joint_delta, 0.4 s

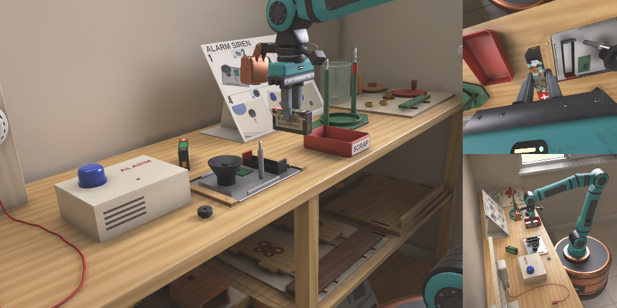R joints 16 -17 120 1 77 -2, 462 -111 118, 0 1 -100, 25 97 1, 24. Camera 84 771 358, 50 -80 -33, -86 -51 -6

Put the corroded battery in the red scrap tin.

R672495509496496335476
